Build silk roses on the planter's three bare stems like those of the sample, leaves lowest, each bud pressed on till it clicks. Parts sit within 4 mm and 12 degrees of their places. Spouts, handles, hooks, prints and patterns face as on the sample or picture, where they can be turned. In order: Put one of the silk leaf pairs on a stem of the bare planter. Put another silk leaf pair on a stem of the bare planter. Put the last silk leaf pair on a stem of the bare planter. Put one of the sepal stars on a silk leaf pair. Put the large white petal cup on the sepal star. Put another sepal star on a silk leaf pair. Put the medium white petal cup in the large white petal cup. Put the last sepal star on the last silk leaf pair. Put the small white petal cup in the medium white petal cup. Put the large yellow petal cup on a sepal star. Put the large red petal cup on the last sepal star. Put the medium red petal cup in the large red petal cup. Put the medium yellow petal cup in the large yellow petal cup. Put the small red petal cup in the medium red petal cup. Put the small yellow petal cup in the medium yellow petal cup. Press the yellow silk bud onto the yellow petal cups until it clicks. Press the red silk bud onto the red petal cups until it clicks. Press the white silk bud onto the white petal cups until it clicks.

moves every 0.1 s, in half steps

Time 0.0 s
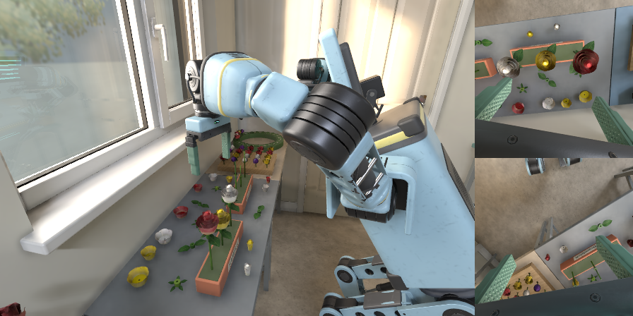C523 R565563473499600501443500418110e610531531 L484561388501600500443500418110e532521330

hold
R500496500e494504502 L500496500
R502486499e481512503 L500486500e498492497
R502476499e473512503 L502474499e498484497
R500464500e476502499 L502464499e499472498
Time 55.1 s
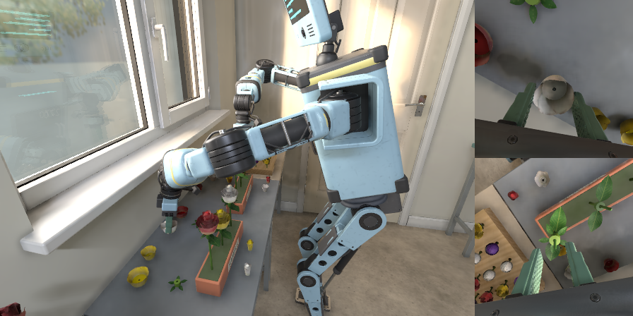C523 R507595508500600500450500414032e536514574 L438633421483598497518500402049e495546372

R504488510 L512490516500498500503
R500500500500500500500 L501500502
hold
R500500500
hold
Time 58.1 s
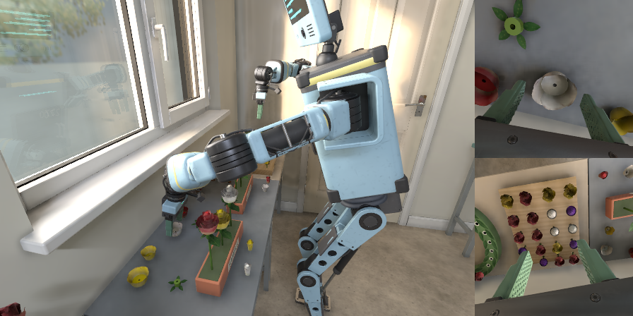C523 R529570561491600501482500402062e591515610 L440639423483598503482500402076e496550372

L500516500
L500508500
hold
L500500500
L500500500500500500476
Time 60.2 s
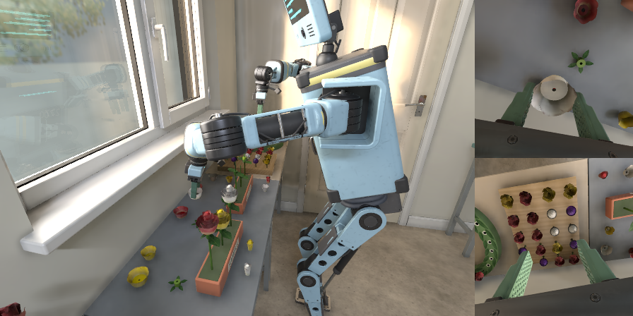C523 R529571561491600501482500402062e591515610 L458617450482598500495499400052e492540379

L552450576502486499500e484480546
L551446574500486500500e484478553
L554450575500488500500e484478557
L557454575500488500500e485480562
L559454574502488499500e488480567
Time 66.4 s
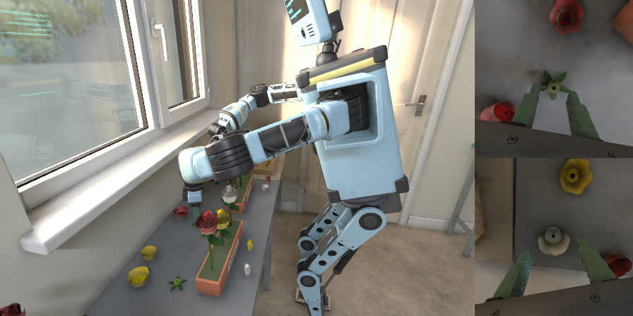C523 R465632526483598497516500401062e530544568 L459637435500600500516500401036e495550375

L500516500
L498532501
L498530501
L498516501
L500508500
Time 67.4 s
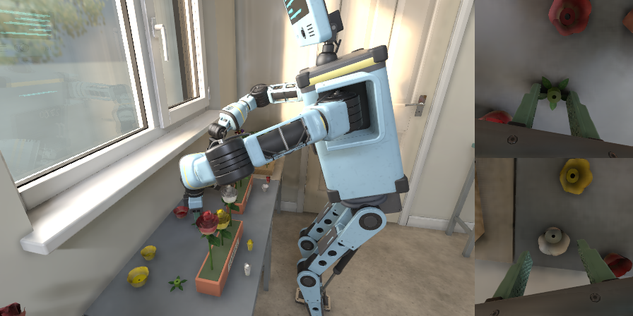C523 R465632526483598497516500401062e530544568 L459644436500600500516500401034e495554377

L500500500
hold
L500496500
L501482502
L504466507500498500497e497478495
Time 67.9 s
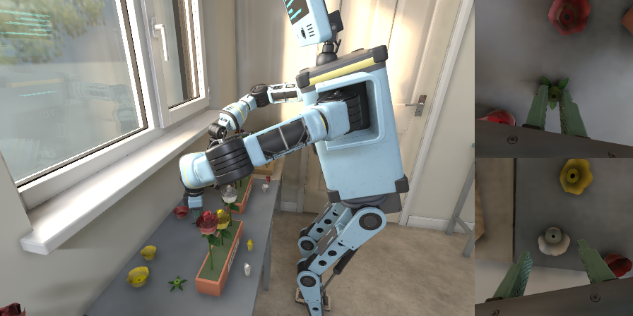C523 R465632526483598497516500401062e530544568 L459642436500600500516500401017e495553377

R500500500 L512446519e495468496
L522428531e494464499
L527416540e492462503
L530412545e491462508
L533412548e490464514
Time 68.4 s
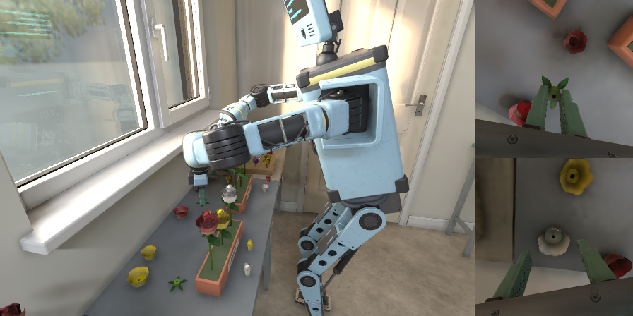C523 R465633526483599497516500401062e530544568 L465622444500600500516500401017e493544377

L534414550502498499500e489462516
L536418550
L541418554
L547424560
L554438563499498498500
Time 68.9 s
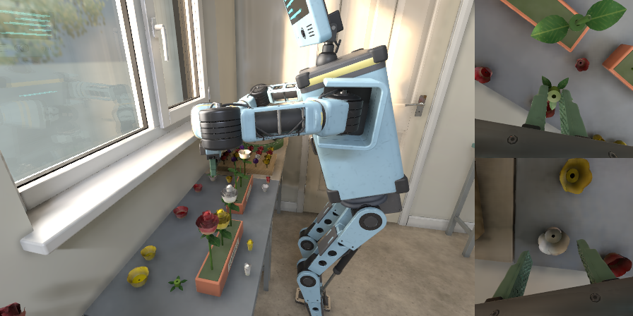C523 R465632526483598497516500401062e530544568 L476600458500600500517500401017e490534384

L560456569e485474559
L567474573e485480566
L569498572e487496570
L565514570e491510572
L547522553e495512555
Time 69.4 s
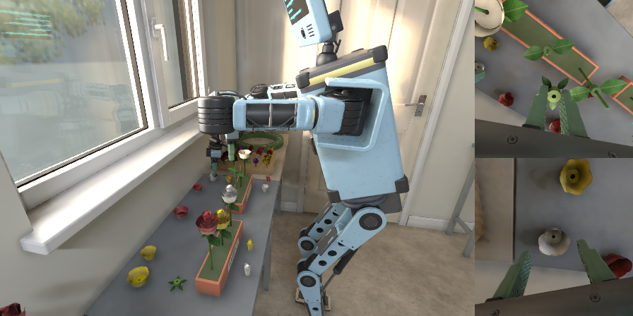C523 R465632526483598497516500401062e530544568 L494595478500600499518499402017e487531402

L531524535
R500502500500498500500 L515516516
L503502505
hold
hold
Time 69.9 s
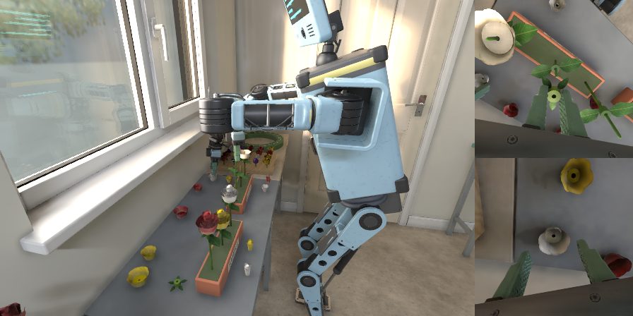C523 R465632526483598497517500401062e530544568 L498598482500600500518500402017e486533407

R499520498 L510510501
R499538498 L518518503
R501534497 L517522501
R499516498 L510518501
R498508501 L504518500
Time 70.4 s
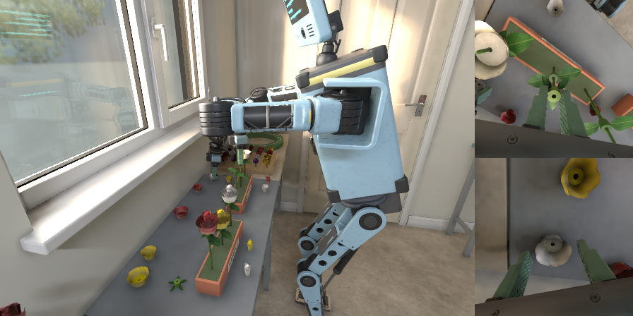C523 R465639526483598497516500401062e530548566 L501602482500600500518500402017e486535408

R498506501 L500520500
L500526500
L500530500
L500534500
L500534500
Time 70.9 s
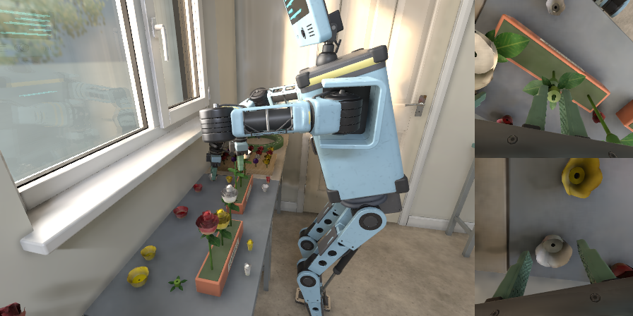C523 R465639526483598497516500401062e530549566 L501610482500600499518499402017e486540409

L500528500
L500520500
hold
L500504500
hold
hold
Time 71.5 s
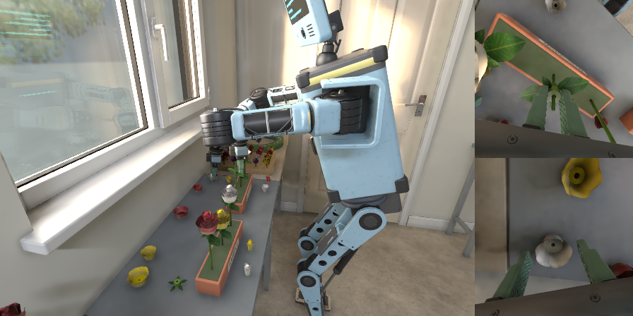C523 R465639526483598497516500401062e530549566 L501614482500600500518500402017e487543409

R500500500500500500477 L500500500500500500515
hold
hold
hold
R500498500500500500494 L500496500
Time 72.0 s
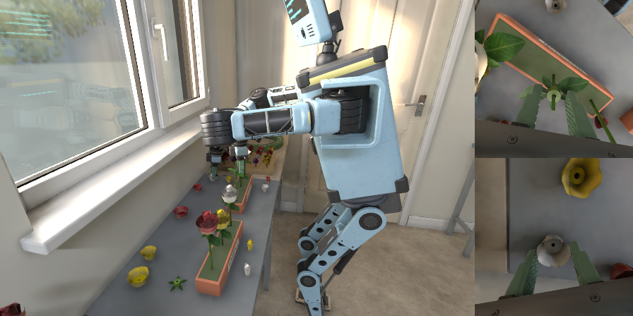C523 R465639526483598497516500401042e530549566 L501614482500600500518500402032e487543409

R503484501 L500478500e499480498
R506464498 L500458500
R514442496500502500507 L499450498
R525426494 L496450493500502500500
R529412494 L480448479499512503500
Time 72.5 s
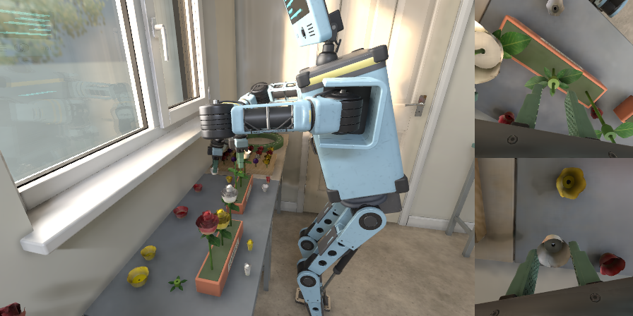C523 R468627525482598497516500401041e531540571 L501604482500600500517500402032e486536408

R534410490e513434528 L466448460499520506500
R539412487501502497500 L451458441500526507500
R544412484 L443472427500532507503e511476420
R548418479500502500500 L442492423499534510500e517486418
R555422475500502500500 L445512421499534510504e521500416
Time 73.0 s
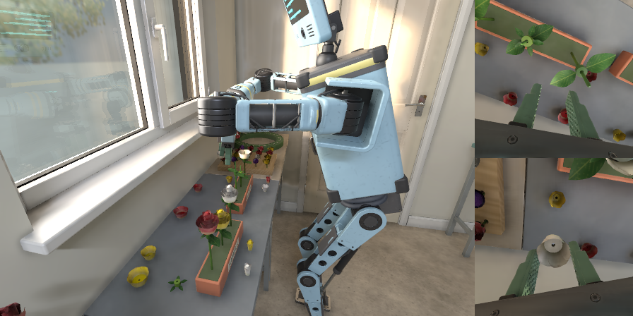C523 R479604521482598498515500401041e536524578 L488595466493600501492500400035e489530390

R564432469499502498500 L451530422501534509500e524512419
R570444465499502498500 L453542426501534509500e528520424
R572450460 L454548427502532511500e531522429
R572464460 L460552433503528508500e532522435
R560478467 L470546448502522506500
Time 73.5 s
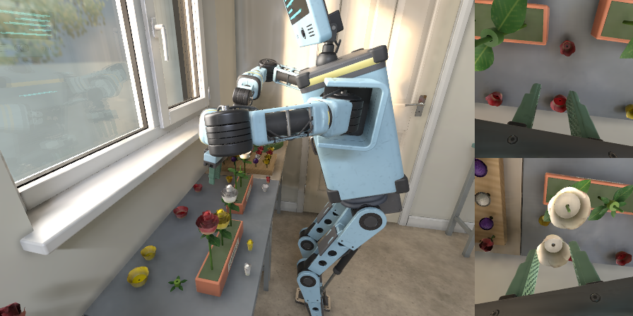C523 R498589512482598498513500401041e539513579 L476606446486599506462500407036e496535369

R543482478 L476530466502514506500
R524494490 L488518484499508503500
R508498497
L500500500500500500500
hold
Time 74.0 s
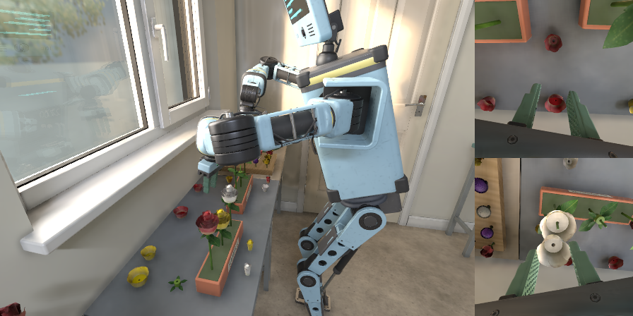C523 R504587509483598498513500401041e540511579 L472610442484599507456500410036e498537365

R502502499
R507510493
R513516487
R511518488
R507518493
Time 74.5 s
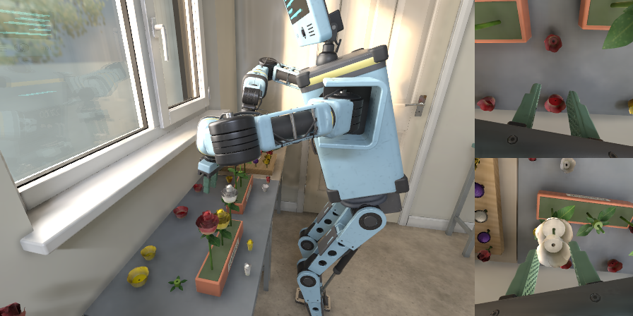C523 R506589507483598498513500401041e538512577 L472610441485599507456500410036e498537365

R503518498
R500520500
R500522500
R500524500
R500522500
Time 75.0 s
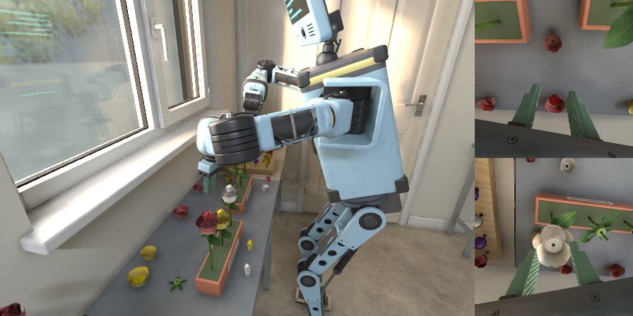C523 R506595506483598497513500401041e537515577 L472610441485599507456500410036e498537365

R500518500
R500510500
hold
hold
hold
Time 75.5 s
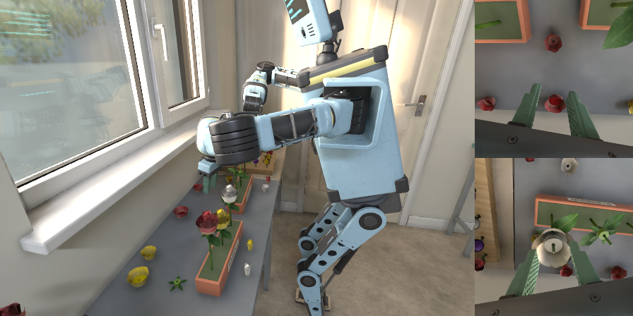C523 R506598506483598498513500401041e536517577 L472610441484599507456500410036e498537365

R500500500500502500515
hold
hold
hold
R502494499 L496494490
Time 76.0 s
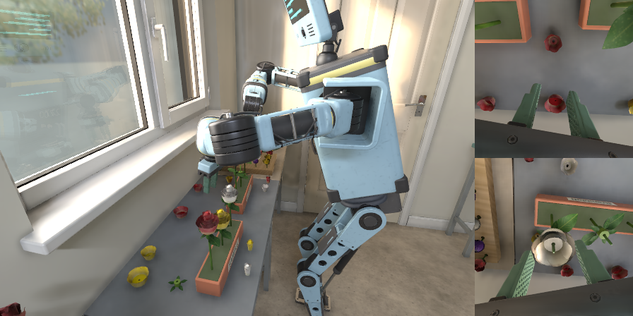C523 R506598506483598498512500401056e536517577 L472610441485599507456500410036e498537365

R503482498 L490486473500504500500
R518476491502498499500e502478496 L476482454500508500500
R543480478501496497500e498476485 L454484439501512502500
R566494466500490493497 L438492428502514503500
R578516458502486492500 L432500425502516503500
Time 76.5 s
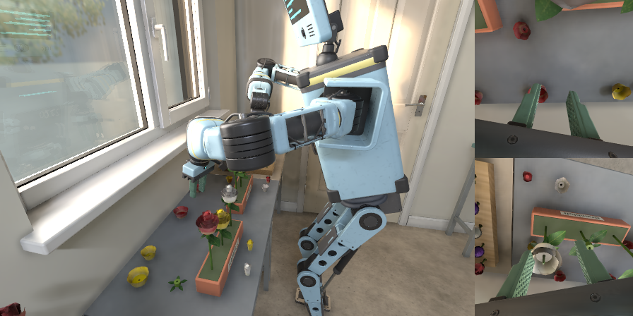C523 R517594501486599498518500402053e536513574 L461607426484598510447500415036e505535356

R577544461503482489500 L432510425502518503500e523500473
R565570468503480489500 L430512423502520506500e519500478
R547588477503478489497 L435514423502520506500e517504482
R529598486503478489500 L438518421503522505500
R511600495502480492500 L442520419504522507500
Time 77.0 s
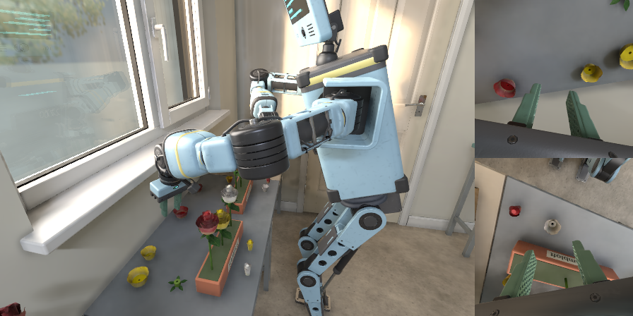C523 R531616494496600499536500407050e528525564 L443611405482597517432501427036e510536350

R503600501503482493500 L448526417503520505500
R499586503503484493500 L456530414503520505500
R496562505502490496500e493534485 L466534413503522505500
R497536502500494500500 L484542415503520505500
R498514501500498500500 L505550421505520504500e516516488
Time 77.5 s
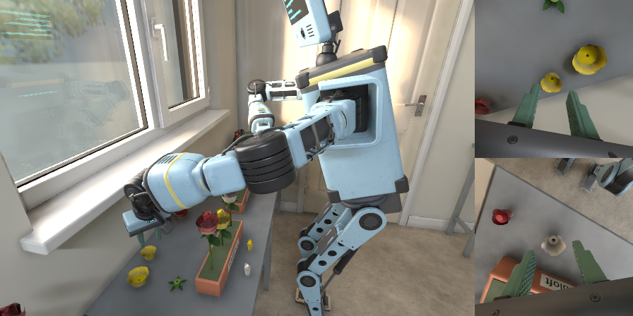C523 R530633495500600500546500411050e526538560 L434620383482595524419500441036e513542348

L532554435505518504500
R500500500 L556556450502518503500
L573554466502516503500
L578546477504514502500
L566534477503510501500
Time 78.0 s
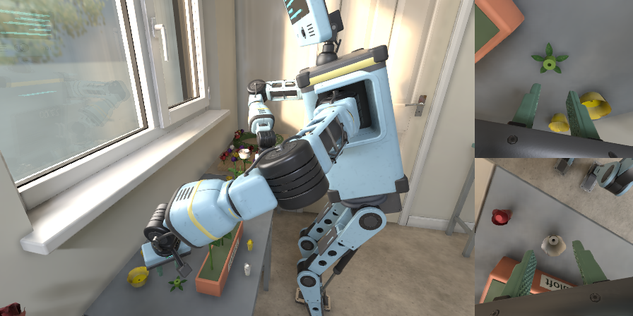C523 R530633495500600500546500411050e526538560 L451634371484594530412500453036e523544340

L539520476
L518510479
L506506491
hold
L500500500
hold
L501504502500504500500
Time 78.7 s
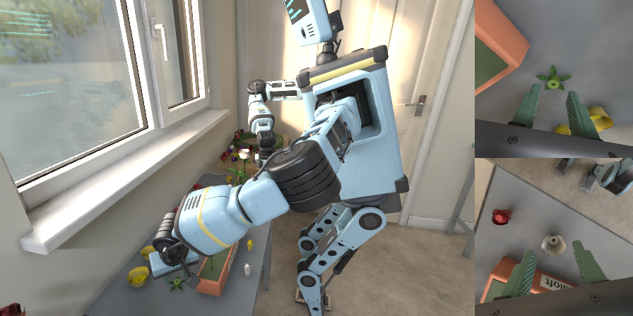C523 R530633495500600500546500411050e526538560 L455636368484594531411500454036e527544337

L500514504500512500500
L499522506499516498500
L499526506499518498500
L500520504500514500500
L501512502
